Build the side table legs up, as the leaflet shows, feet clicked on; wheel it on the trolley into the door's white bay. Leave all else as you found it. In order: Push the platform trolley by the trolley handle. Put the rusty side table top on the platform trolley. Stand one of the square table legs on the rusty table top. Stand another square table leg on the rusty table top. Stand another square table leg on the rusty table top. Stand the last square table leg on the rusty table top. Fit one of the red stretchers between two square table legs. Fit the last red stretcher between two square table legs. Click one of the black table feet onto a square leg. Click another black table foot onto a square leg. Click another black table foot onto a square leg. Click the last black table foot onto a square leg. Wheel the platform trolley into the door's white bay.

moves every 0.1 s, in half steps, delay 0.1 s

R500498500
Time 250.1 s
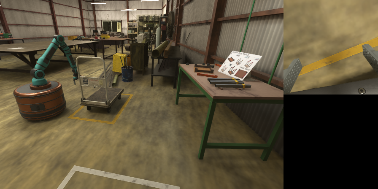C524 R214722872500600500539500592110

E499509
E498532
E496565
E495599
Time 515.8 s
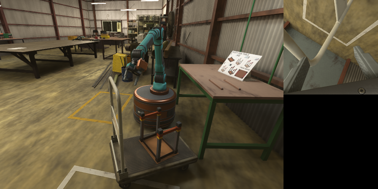C524 R472582500473571435577556529080

R398470511502512518500
R420484509502510513500
R454492505
R482496502
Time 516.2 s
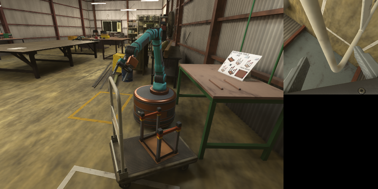C524 R455578502462569438573563525080

hold
hold
E502501
E517508
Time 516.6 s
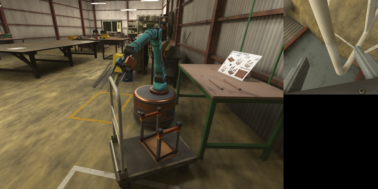C524 R453577502461568438573564525080

E545520
E579537
E611552
E633562
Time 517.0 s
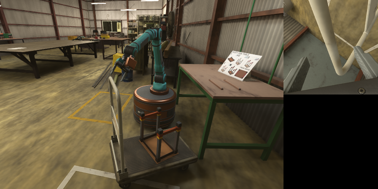C524 R453577502461568438573564525080

E642566
E636563
E616554
E584539
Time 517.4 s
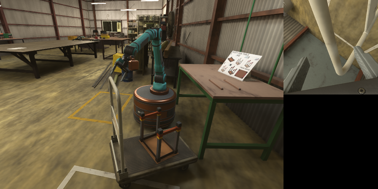C524 R453577502461568438573564525080

hold
hold
hold
hold
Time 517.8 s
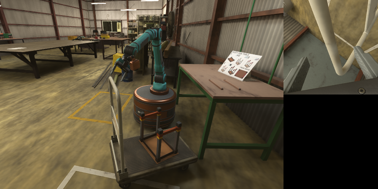C524 R453577502461568438573564525080

hold
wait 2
R492514488
R485530472
R478542461500502500500
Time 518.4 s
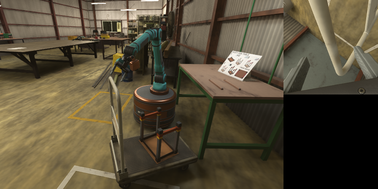C524 R452580500461568438573564525080

R478538464
R481532470
R483526474
R486524477
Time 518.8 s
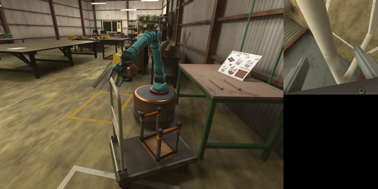C524 R448586494460568439573564524080

R488520481
R492512488
hold
hold
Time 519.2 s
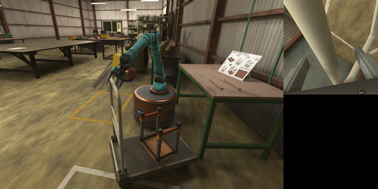C524 R446590490460568439573564524080

R503494503500500500460
R501496501500500500460
R501496501500500500460
R501498501500500500460
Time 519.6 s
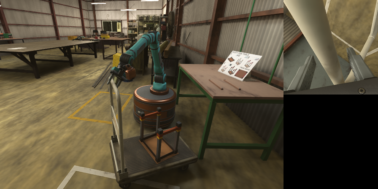C524 R446590490460568439573564524039

R500496503500500500461
hold
hold
hold
hold
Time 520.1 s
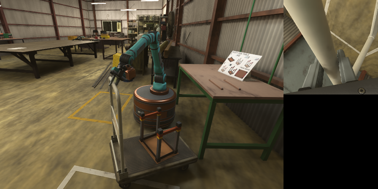C524 R446590490460568439573564524025

hold
hold
hold
B496499500
B486495500
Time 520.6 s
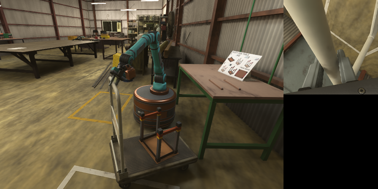C524 R446590490461568439573564524025

B472490500
B458485499
B449482498
B445481498
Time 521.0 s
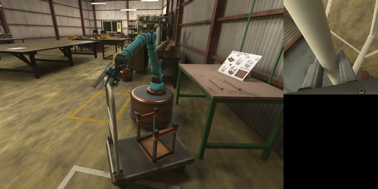C524 R431590485461568439573564524025

B447482499
B454485500
R504496504 B466488500
B481493500
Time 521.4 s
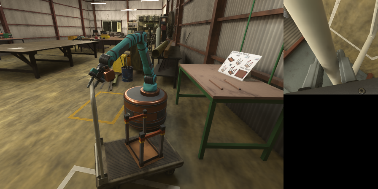C524 R410590479460568439573564524025

hold
hold
hold
hold
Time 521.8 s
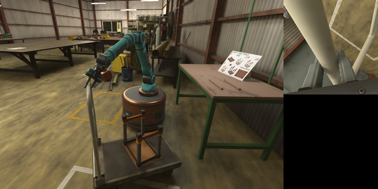C524 R408590479460568439573564524025

hold
R500498500500500500500
R501498501
hold
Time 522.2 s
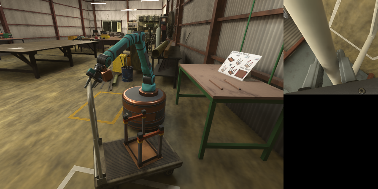C524 R408590479461568439573564524025

B498500501
B495499502
B492497504
B488496505
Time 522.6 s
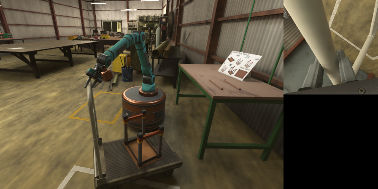C524 R408590478461568438573564524025

B484495507
B481494508
B478492509
B475491511
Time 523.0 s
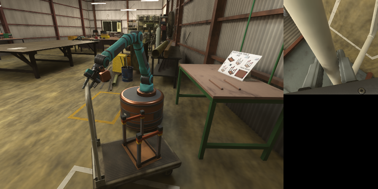C524 R405590474462568438573564526025

B471491513
B468490514
B465489514
B462487516
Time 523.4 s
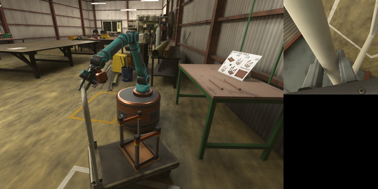C524 R401590466465568436572564528025

B459486517
B457485519
B454485520
B451484521
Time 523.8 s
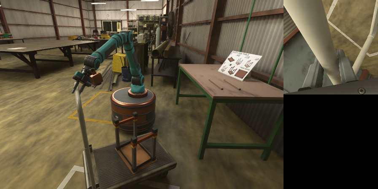C524 R396590455468568434570564532025

B448483522
B446481523
R502498499 B444481524
B441480524
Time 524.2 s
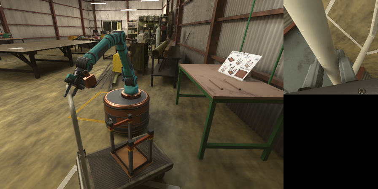C524 R391590441473568432567564537025

B439480525
B437478526
B436478528
B434477528
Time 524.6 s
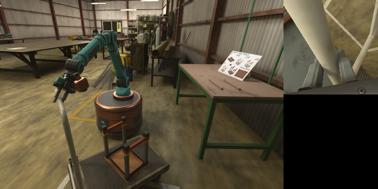C524 R384590422479568430564564543025

B433477529
B431476529
B430476530
B429475530
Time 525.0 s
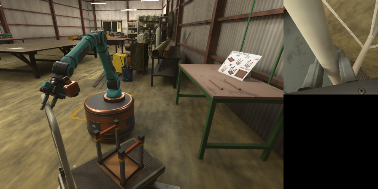C524 R381590405484568429560564548025

B428475531
B427475531
B427475531
B426474531
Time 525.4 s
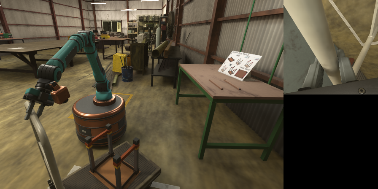C524 R378590381491568428555564554025

B426474532
B426474532
B426474532
B426474531
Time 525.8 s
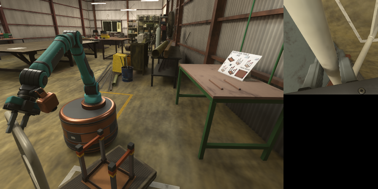C524 R377590362497568427550564558025

B426475531
B427475531
B427475531
B428475531
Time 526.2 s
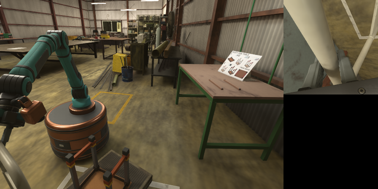C524 R378590341504569427545564563025

B429476530
B431476529
B432476529
B433477529
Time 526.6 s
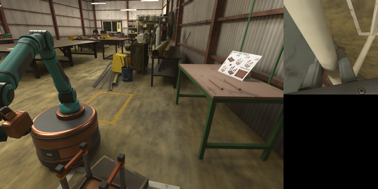C524 R381590320510569428539564566025

B434478528
B436478527
B438478526
B441479525
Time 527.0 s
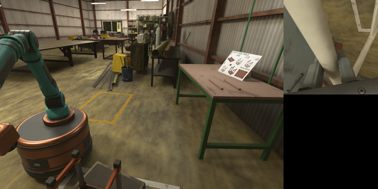C524 R385591302516569429533564569025

B443481525
B445482524
B446482523
B449482521
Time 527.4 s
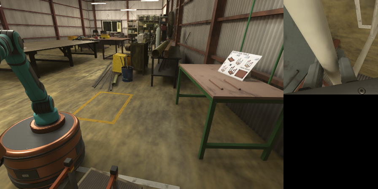C524 R391591285522569431527564572025

B452484520
B455485519
B457486518
B460487517
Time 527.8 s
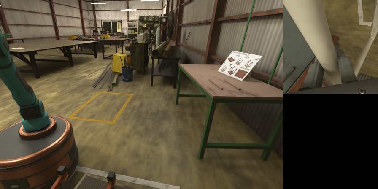C524 R395591273525569432524564573025

B463488516
B466488515
B469489513
B473491512
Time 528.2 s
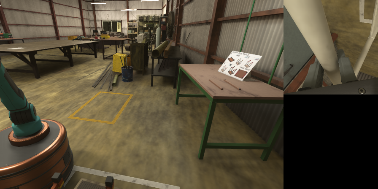C524 R400591262529569433520564574025

B476493510
B479493509
B482494508
B486495506
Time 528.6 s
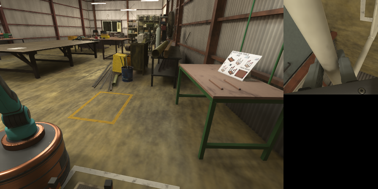C524 R403591257530569434518564575025

B489497504
B493498503
B496499502
hold
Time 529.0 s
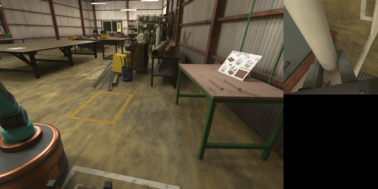C524 R404591255531569435517564575025

hold
hold
R500496502500500500540
R500496502500500500540
R500496502500500500540
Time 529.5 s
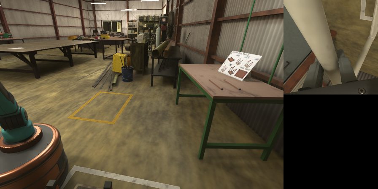C524 R404591255531569435517564575031

R498496502500502500527
hold
hold
R499498504
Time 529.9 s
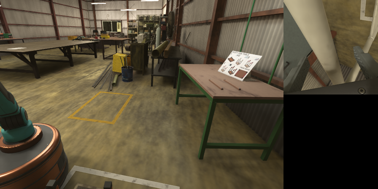C524 R404590255531569435517564575080

hold
R496488511
R490472525
R480450543
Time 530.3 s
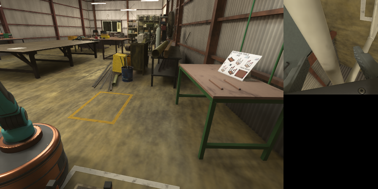C524 R404589257531569435517564575080

R474434556
R470420564
R468406565
R468396565
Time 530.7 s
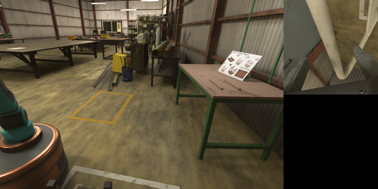C524 R398576267531569434517564575080

R470392566
R473402558
R479418549
R486446532
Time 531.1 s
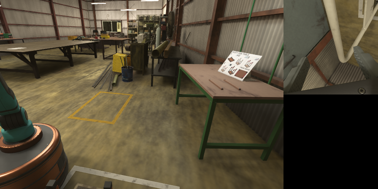C524 R394560277531569434517564575080

R493472517
hold
hold
hold
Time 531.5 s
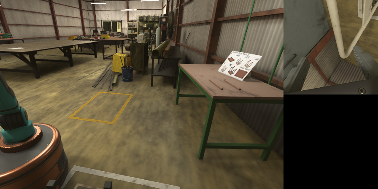C524 R393555280531569435517564575080

hold
hold
hold
hold
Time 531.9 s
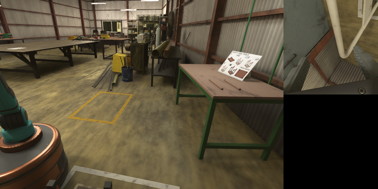C524 R393555280531569435517564575080

hold
hold
hold
hold
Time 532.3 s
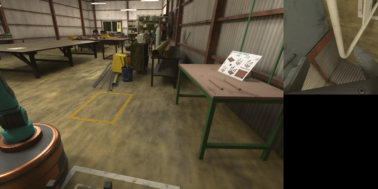C524 R393555280531569435517564575080

done
